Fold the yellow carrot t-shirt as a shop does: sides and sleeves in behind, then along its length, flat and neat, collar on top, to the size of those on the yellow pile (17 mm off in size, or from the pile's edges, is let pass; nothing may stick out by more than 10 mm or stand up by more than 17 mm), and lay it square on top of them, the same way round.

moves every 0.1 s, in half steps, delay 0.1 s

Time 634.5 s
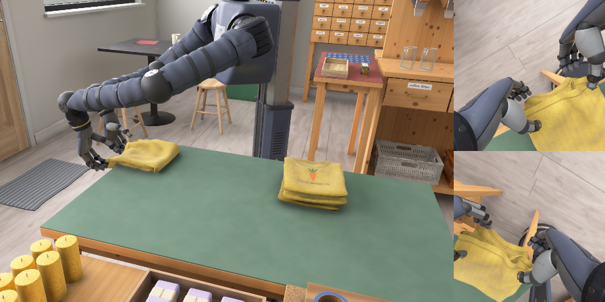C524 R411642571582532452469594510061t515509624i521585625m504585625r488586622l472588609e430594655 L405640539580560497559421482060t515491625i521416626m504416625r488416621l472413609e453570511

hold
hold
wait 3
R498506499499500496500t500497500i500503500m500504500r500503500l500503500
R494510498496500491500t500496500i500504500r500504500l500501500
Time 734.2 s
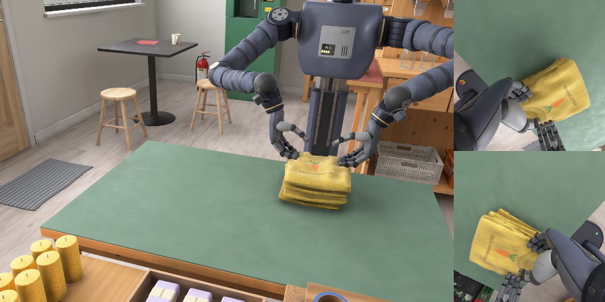C524 R559615513581540456461591511048t515515624i521579625m504576625r487579621l472581610e496582603 L588615504409539510462409514048t515486625i521421625m504424625r488422622l472418609e690542530

R498474501r500500501 L504478499m500492501
R494470502m500502500r500499500 L506472498m500496501r500501500
R492472502m500497499 L508472498m500503500r500503500
R490476503m500496499 L511476496m500507499
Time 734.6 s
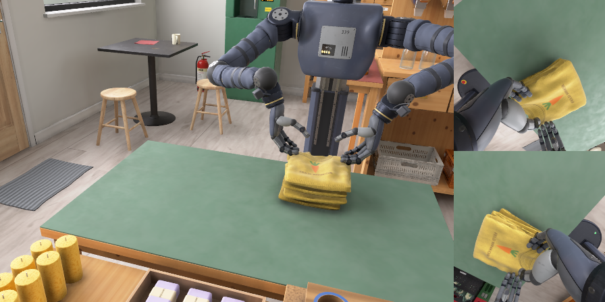C524 R558610513581540456461591511052t515515624i521579625m504584626r487581622l472581610e495581602 L589610504409540510462409513054t515486625i521421625m504413626r487417622l472418609e692540530

R492480502 L511480496
R494488502m500498500 L508488498m500504500
R498496501
hold
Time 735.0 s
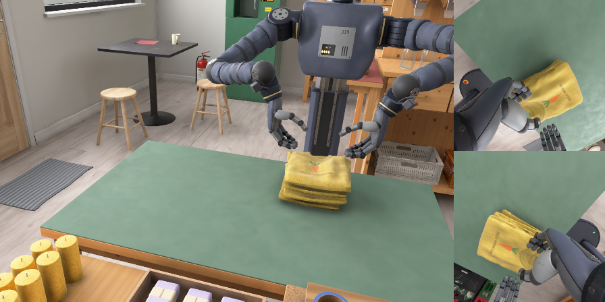C524 R556606513581540456461591511050t515514624i521579625m504580625r487580621l472581610e494579603 L591606503409540510462409514051t515486625i521421625m504420625r487420622l472418609e695538531

hold
R493500504 L508500499
R483502507 L518502496
R476502510 L524504496
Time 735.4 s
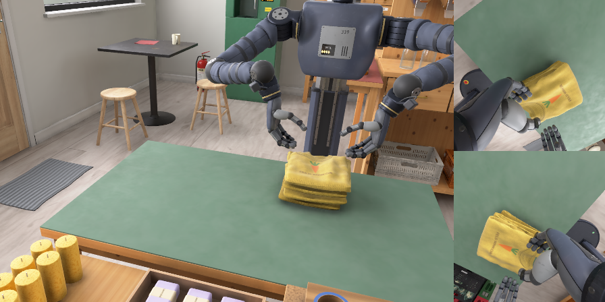C524 R556606513581540456461591511050t515514624i521579625m504580625r487580621l472581610e494579603 L592606503409540510462409514050t515486625i521421625m504421626r487420622l472418609e695538532

R476504512 L526504496
R476506512 L528506495
R476510512501500502500 L528510495
R478512511502500506500 L524512496498500494500e509494503
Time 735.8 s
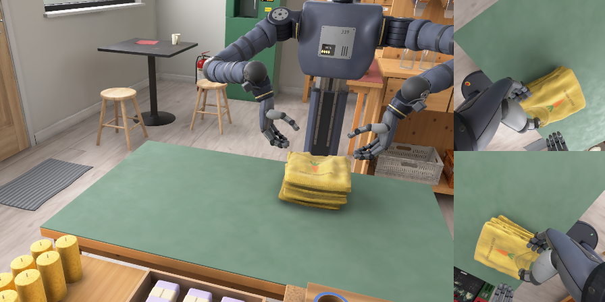C524 R551607516581540456461591511050t515514624i521579625m504580625r487580621l472581610e491579607 L597607502409540510462409514050t515486625i521421625m504421626r487420622l472418609e699539534

R482514510504500511500 L520514498496500487500e497486499
R488516508504500513500 L515514499495500485500e495486497
R492516507504500513500 L511516501496500487500e495492497
R495514504504500511500 L506514500497500490500e495494497
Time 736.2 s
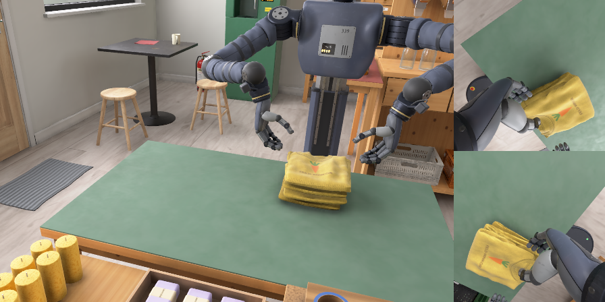C524 R546611518577547457453588513050t515514624i521579625m504580625r487580621l472581610e490577608 L602611501412548509454413516050t515486625i521421625m504421626r487420622l472418609e700538534

R497512503502500508500 L504512501498500492500
R499506503501500504500 L503508501
L501502502499500498500
R500500500
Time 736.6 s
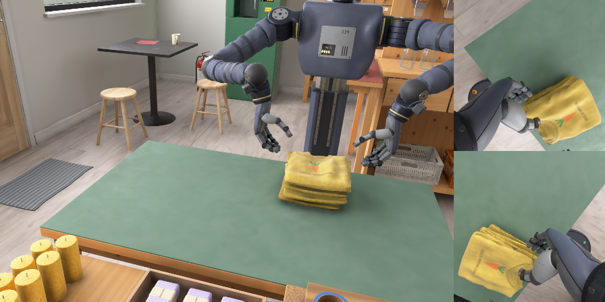C524 R546613519575552458449585514050t515514624i521579625m504580625r487580621l472581610e490578608 L603613501415551508450415517050t515486625i521421625m504421626r487420622l472418609e699537533

L500500500
R500502500 L500502500
R505510503 L497512503
R510520505 L494522506
R512522505 L492524509
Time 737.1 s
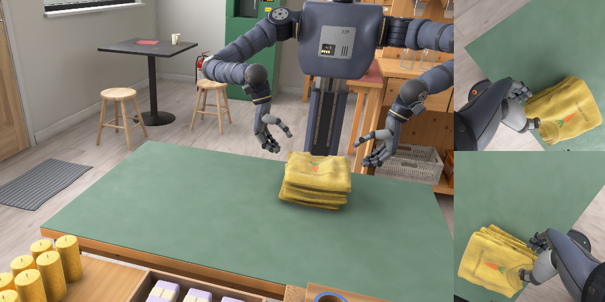C524 R546613519575552458449585514050t515514624i521579625m504580625r487580621l472581610e490578608 L603614501415552508450415518050t515486625i521421625m504421626r487420622l472418609e698538533

R511518503 L490520508
R511514501 L490514508
R513512500 L488510508
R515508499 L486506509
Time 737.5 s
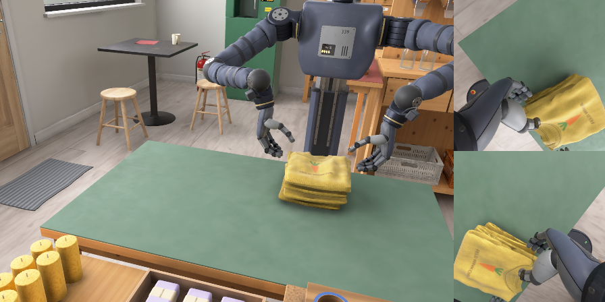C524 R548618519575552458449585514050t515514624i521579625m504580625r487580621l472581610e492580608 L601619503415552508450415517050t515486625i521421625m504421626r487420622l472418609e696540532

R514504498 L487504506
R511502496 L489502504
R510498497e501494491 L490500503
R510496497 L490496503
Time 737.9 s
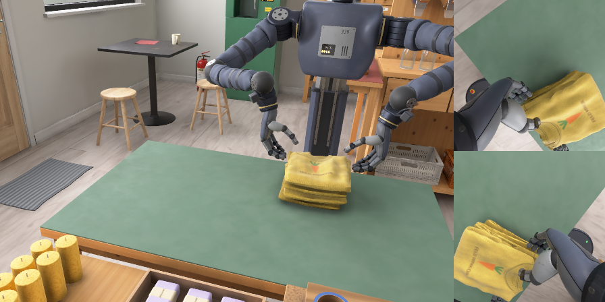C524 R551619519575552458449585514050t515514624i521579625m504580625r487580621l472581610e493581607 L598620504415552508450415518050t515486625i521421625m504421626r487420622l472418609e694540531

R508494499 L490496503
R508494499 L490496503
R508494498 L492496502
R508496498 L492496502
